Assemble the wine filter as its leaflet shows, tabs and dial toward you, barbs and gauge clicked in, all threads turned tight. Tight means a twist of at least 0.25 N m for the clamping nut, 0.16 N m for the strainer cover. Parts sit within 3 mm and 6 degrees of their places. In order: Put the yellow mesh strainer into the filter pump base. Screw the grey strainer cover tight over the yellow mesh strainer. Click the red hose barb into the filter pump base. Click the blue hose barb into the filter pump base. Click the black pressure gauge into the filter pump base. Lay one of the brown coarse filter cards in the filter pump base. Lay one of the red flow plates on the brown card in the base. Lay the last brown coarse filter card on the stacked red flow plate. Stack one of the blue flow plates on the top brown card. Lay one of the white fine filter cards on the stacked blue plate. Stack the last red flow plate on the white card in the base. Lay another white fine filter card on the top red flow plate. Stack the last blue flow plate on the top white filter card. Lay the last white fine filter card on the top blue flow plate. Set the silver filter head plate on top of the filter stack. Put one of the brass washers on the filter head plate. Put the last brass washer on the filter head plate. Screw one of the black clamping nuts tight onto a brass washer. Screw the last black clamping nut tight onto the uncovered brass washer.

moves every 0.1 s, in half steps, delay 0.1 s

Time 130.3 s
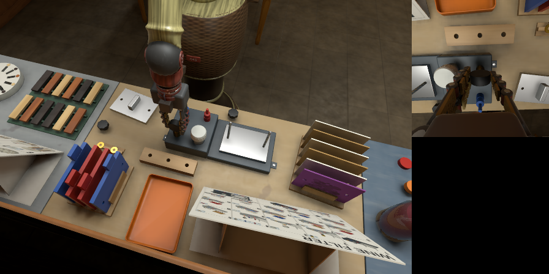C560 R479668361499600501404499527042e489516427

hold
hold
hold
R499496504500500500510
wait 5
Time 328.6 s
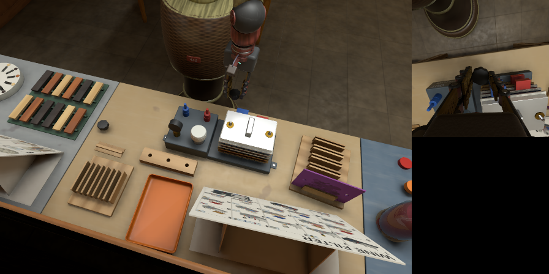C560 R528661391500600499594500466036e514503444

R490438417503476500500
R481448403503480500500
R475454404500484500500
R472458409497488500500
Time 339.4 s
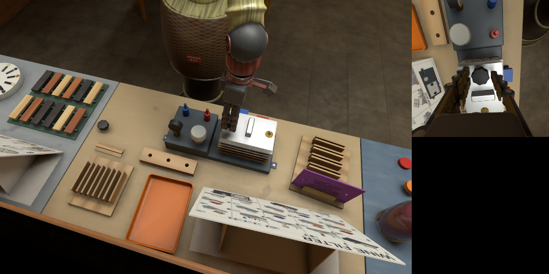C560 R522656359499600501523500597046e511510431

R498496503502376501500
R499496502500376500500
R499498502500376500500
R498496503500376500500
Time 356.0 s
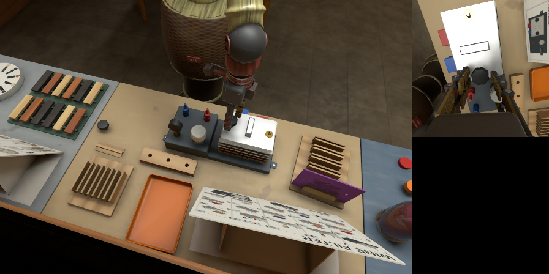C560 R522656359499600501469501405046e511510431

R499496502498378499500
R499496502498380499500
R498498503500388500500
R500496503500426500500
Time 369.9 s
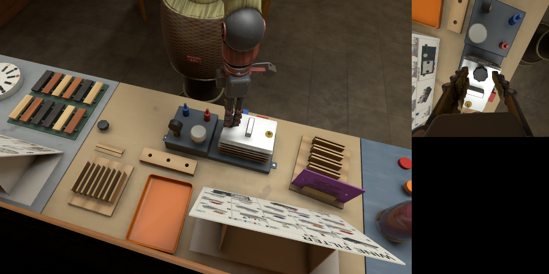C560 R518648359500600500483500599052e508506436

R373506513499394502500
R372512514499394502500
R374514516500396503500
R372516517500396503500
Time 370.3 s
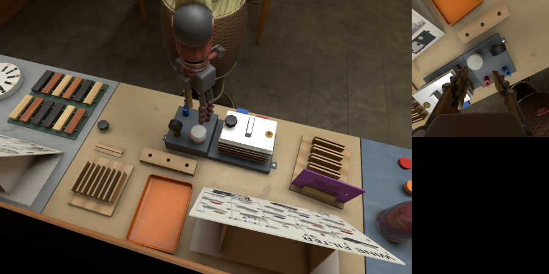C560 R493648361501600500422501563052e497505437

R371518516498396503500
R371520516498396503500
R371522516498396503500
R372526517499394502500
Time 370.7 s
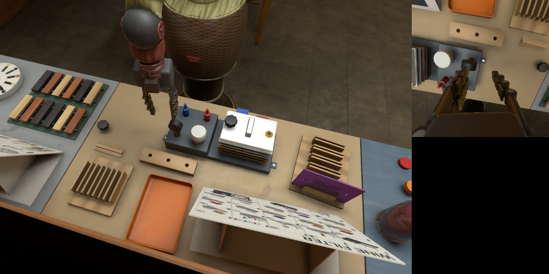C560 R467653365501600500400501495052e485507436

R374532518500394503500
R376538520499394504500
R374542521498394503500
R375548524498394503500
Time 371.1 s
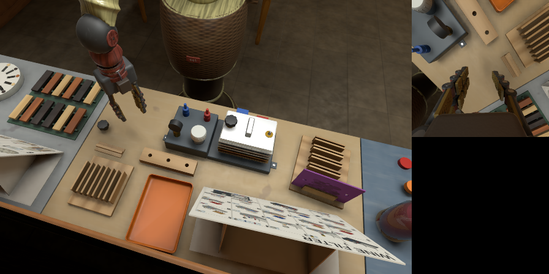C560 R442659368501600501430501429052e471513433

R379552525498394503500
R395556523499406504500
R413556519499422504500
R446554513499450504500
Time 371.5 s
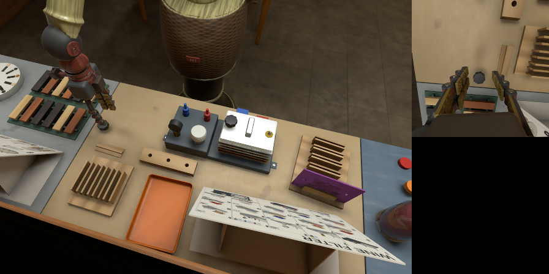C560 R418670373501600500494500400052e456522431

R477546508499476502500
R498528503499492502500
R503508500
hold
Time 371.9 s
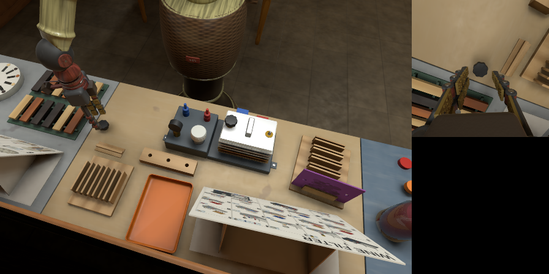C560 R410680375501600500517500402052e450529429

hold
hold
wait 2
R504496501
R507496500
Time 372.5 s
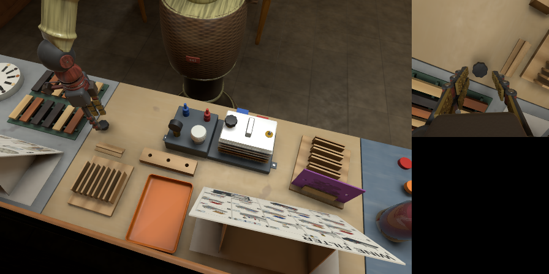C560 R410680374500600500517500402052e450529429

hold
hold
hold
R503514502
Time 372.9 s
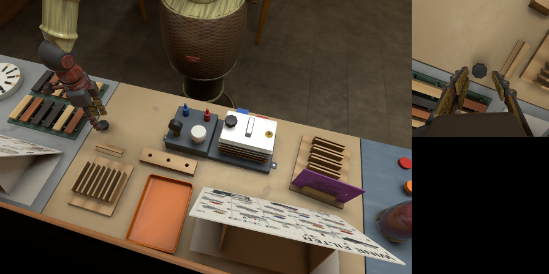C560 R411680374500600500517500402052e451529429

R505528503500502500500
R505536503
R502528501
R502516504
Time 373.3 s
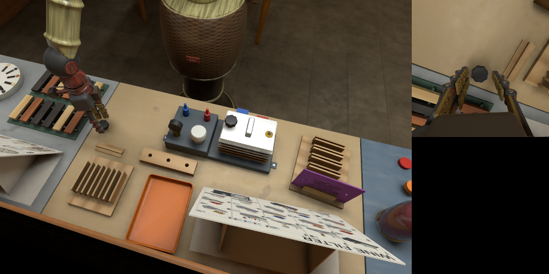C560 R411686374501600500517500401052e449532427

hold
hold
hold
hold
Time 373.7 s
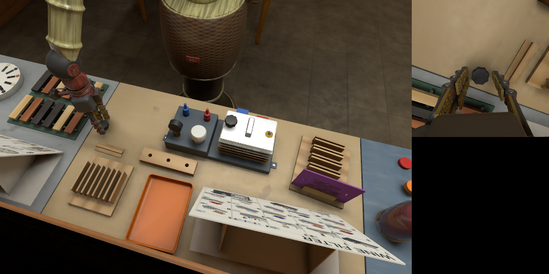C560 R411687375501600500517500401052e449534426

R503498500500500503460
R503498500500500503460
R502496501500500500460
hold
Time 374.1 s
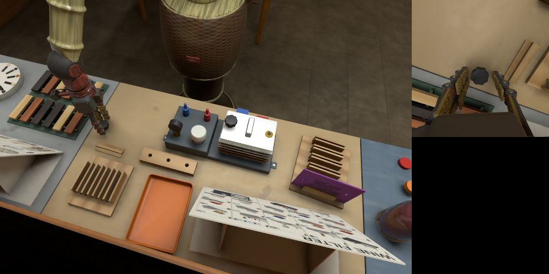C560 R411688374499600500517500401052e449534426

hold
R503498502500500500460
R503496502500500500460
hold
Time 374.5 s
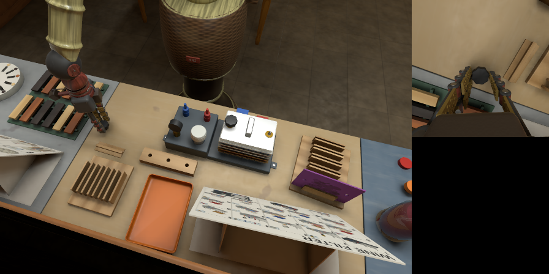C560 R411687375500600500516500401037e449534426

hold
hold
hold
hold
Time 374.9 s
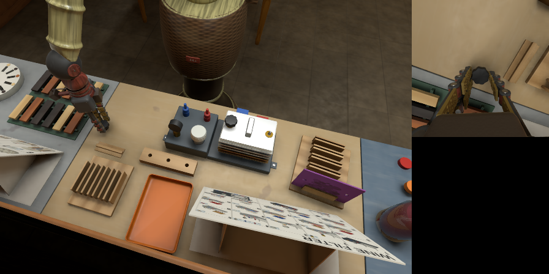C560 R411687375500600500516500401037e449534426

R504492501
R513468499499496502500
R527438497499492502500
R550414492500486500500
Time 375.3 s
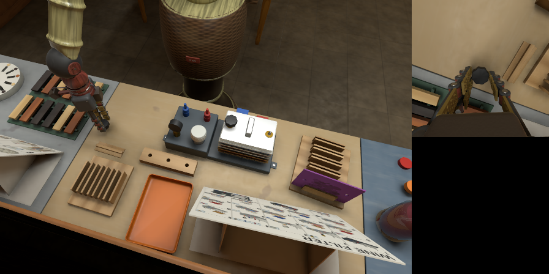C560 R412684374500600500518500402036e450532427

R573410491503480500500
R590416488503474500500
R596424485501470498500
R602434484501468498500
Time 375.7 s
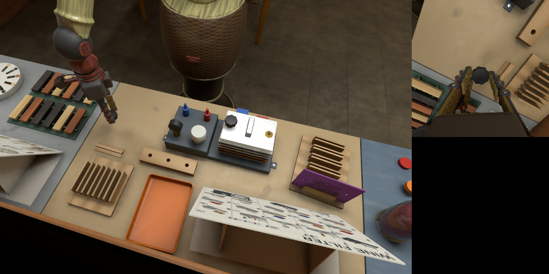C560 R427667372499600500533501405036e461520432

R608440483501466498500
R612450484501464498500
R615458483501462498500
R616466482501462498500
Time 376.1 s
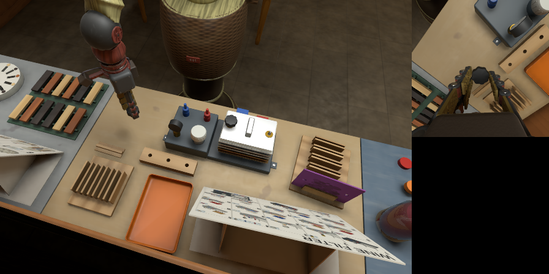C560 R448656368499600500554501416036e475511435

R618470483500460497500
R618472483500460497500
R618474483500460497500
R618476483501460498500
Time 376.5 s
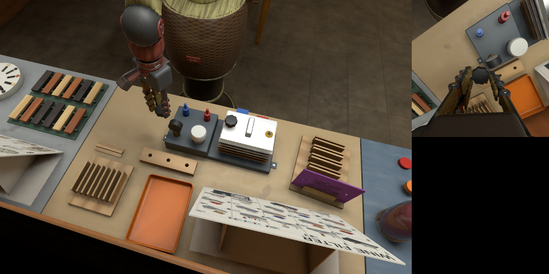C560 R472650364499600500575501434036e487506437

R618476483501460498500
R618476483501462498500
R618478483500462497500
R618482483501464496500
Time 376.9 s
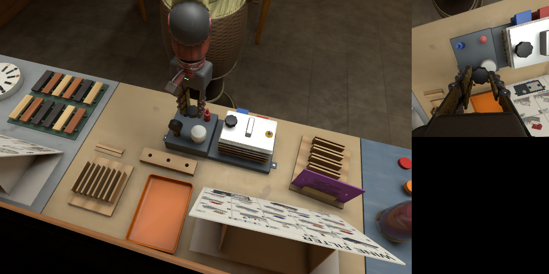C560 R496646360498600501590502457036e498505437

R618484483501464496500
R619486481500466497500
R619488481501468498500
R619492481501470498500
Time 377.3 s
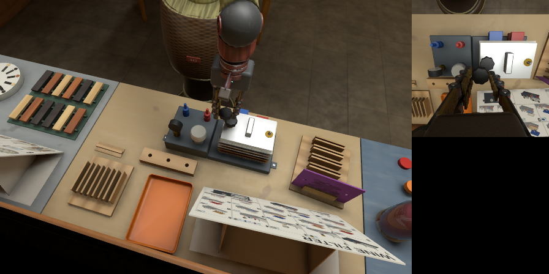C560 R520644356499600501598502480036e508505436

R618496483500472497500
R615500483500474497500
R606504485500478497500
R577516488500486497500
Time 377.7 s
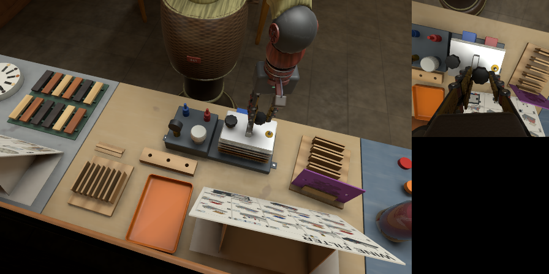C560 R544643352498600502600502499036e519509432

R546528494500492497500
R518532498
R504530501
R498520503
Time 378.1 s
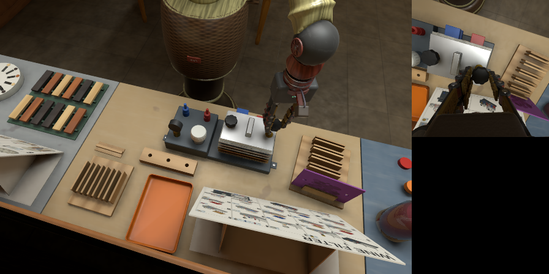C560 R553649350499600502600501505036e525514428

hold
hold
hold
hold
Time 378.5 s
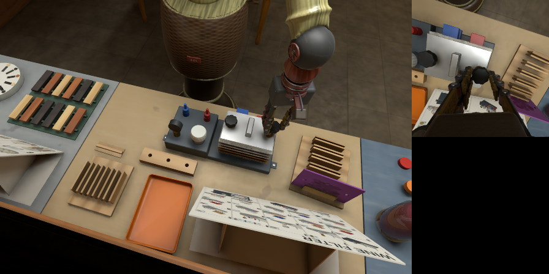C560 R553652350500600501600500504036e525515427

hold
hold
R496496502
R495496504
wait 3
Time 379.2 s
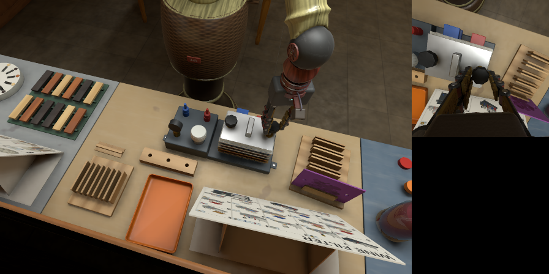C560 R552652350500600501600500504036e525515427

R498496503
R495498504
R495502504
R497506505
R498508503
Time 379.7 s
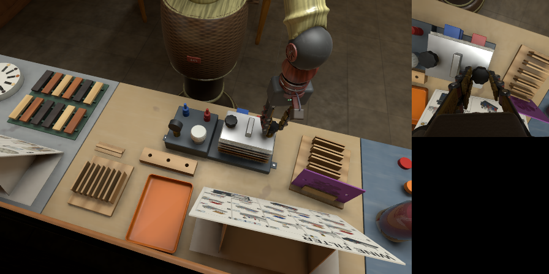C560 R552652351500600501600500504036e525515427

R499508502
R498496503
hold
R499496502
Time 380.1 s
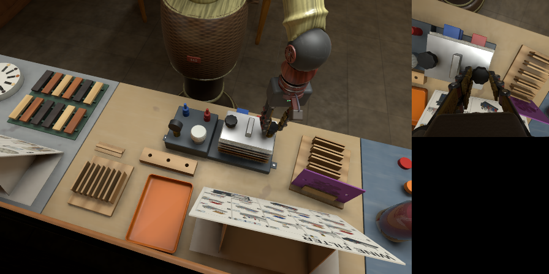C560 R551653351500600501600500504036e525516427

hold
hold
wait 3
R497498500498500499500
hold
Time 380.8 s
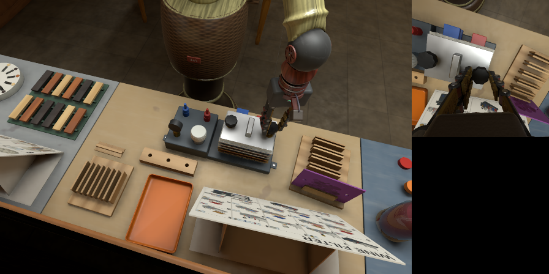C560 R552653351500600501600500504036e525516427

R496498502
R497498505
R497498508
hold
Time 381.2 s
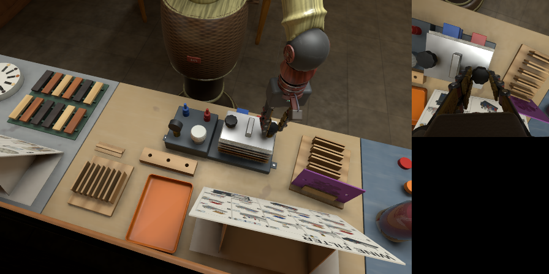C560 R551653350500600500600500504036e525515427

R500498507
R501498506
R503498502
R503498500
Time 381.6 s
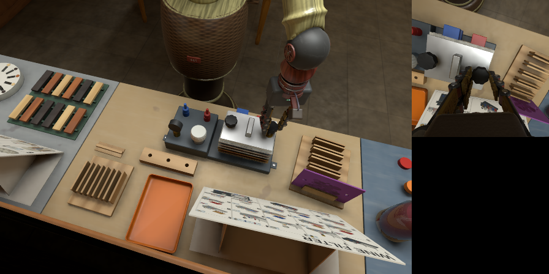C560 R552653351500600501600500504036e525515427

R500498497
hold
R496498499
R496498502
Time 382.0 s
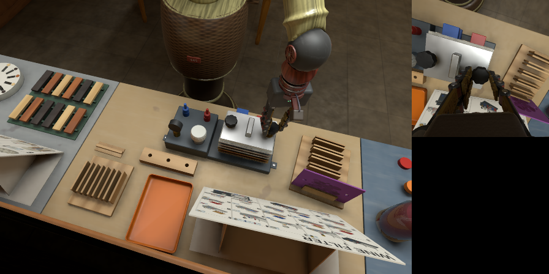C560 R552653350500600501600500504036e525516427

R497498505
R498500506
R498502506
R498504506
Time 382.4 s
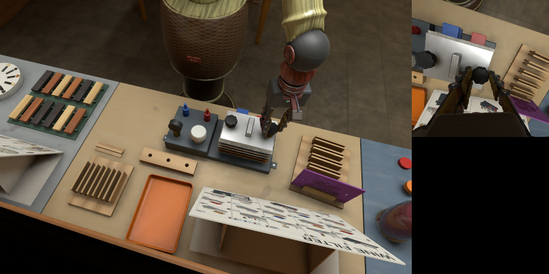C560 R552654350500600500600500504036e525516427

hold
hold
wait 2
R498496503
hold
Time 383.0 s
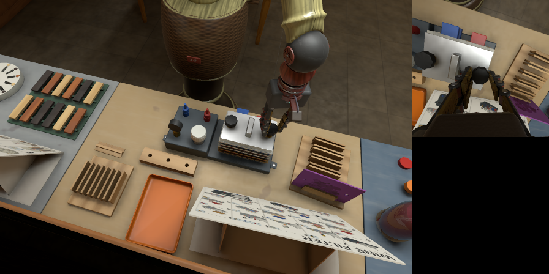C560 R552655350500600500600500504036e525516427

R498502503
R498506503
hold
R498496503
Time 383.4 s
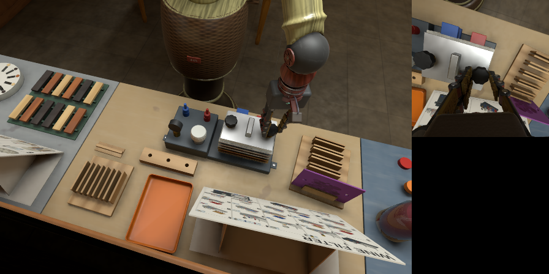C560 R552655350500600501600500504036e525517426

hold
hold
hold
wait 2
R497496505502550501500
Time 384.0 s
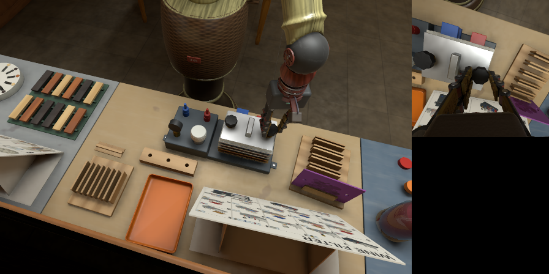C560 R552655350500600501600500504036e525516426

R497496505503598500500
R497496505501624498500
R498496506503628500500
R499496504503628500500
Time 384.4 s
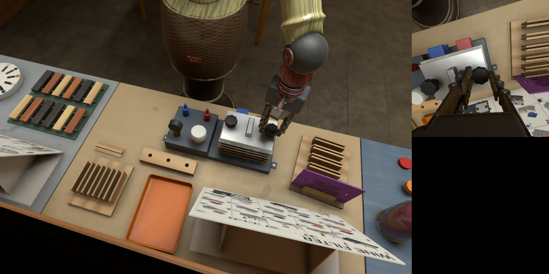C560 R552655350500600500582500443036e525516426

R499496504501628498500
R499496504501628498500
R499496504501628498500
R500496503501626498500
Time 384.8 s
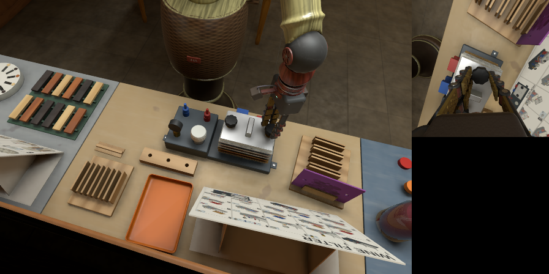C560 R551655351500600500507500400036e525516427

R500496503501626498500
R500496503501626498500
R500496503502628497500
R500496503501628496500
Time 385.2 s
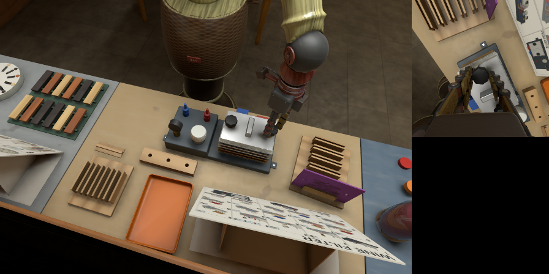C560 R552655351499600499427499431036e525516427

R499496502500628497500
R499496502501626496500
R499496502500626497500
R499496502499626494500
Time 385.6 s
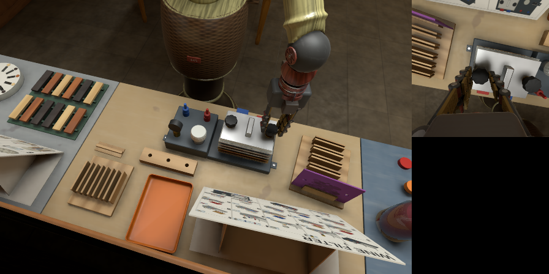C560 R552655351498600500401499514036e526516427

R499496502498628496500
R497496500498628496500
R497496500498626496500
R497496500500626497500
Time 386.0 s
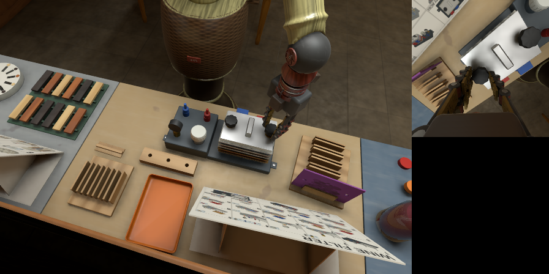C560 R552655351499600501448499586036e526517426

R497496500498626499500
R496496502498626499500
R496496502500626500500
R496496502500628500500
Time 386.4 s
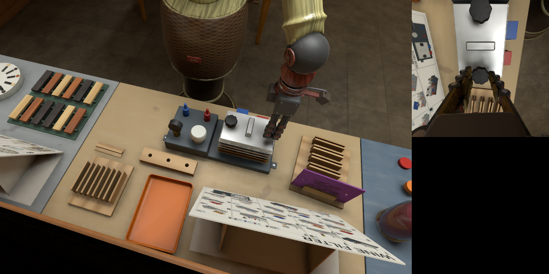C560 R552655350500600500534500594036e525517426

R496496502501620498500
R498496503501578498500
hold
hold
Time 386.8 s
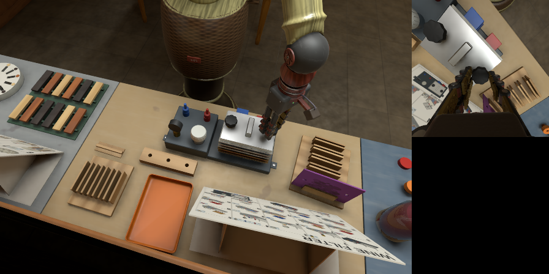C560 R552655350500600500585500552036e525517426

R498496503501500498500
R498496503502500501510
hold
hold
hold
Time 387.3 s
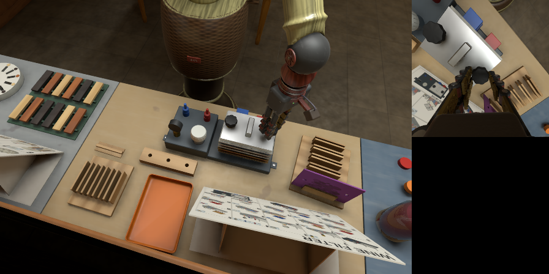C560 R552655350499600501585500552036e525517426

hold
hold
R499498502500492500500
R498498503500452500500
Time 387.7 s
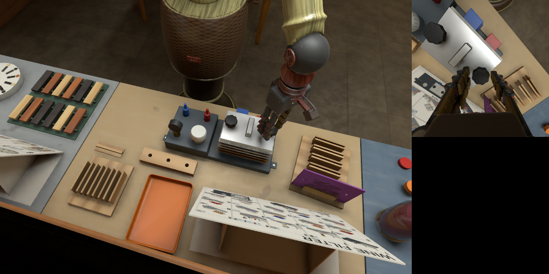C560 R552655350499600501585500552046e525517426

R498496503500408500500
R499496504498382499500
R499496504498376499500
R499496504500376500500
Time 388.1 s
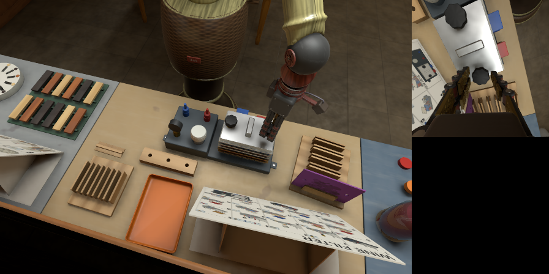C560 R552655350499600501547500588046e525517426

R499496502500376500500
R499496502501376498500
R498496503501376498500
R498496503500376500500
